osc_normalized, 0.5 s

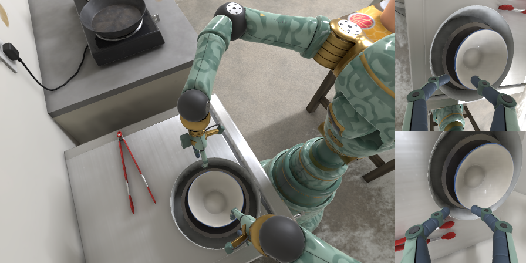R 461 -88 1001, 8 31 -95, -3 95 31, 24, tips 0 -18 96, 0 17 97. L 454 89 1001, 17 -33 -93, 2 -94 33, 24, tips 0 18 96, 0 -17 96. Camera 541 127 1570, -16 -45 -88, -91 42 -4

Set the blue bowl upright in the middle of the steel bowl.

[0.002, -0.014, 0.052, 0.000, 0.000, 0.000, 0.42, 0.000, 0.000, 0.000, 0.000, 0.000, 0.000, -0.001, 0.007, 0.052, 0.000, 0.000, 0.000, 0.42, 0.000, 0.001, 0.006, 0.000, 0.000, 0.000]
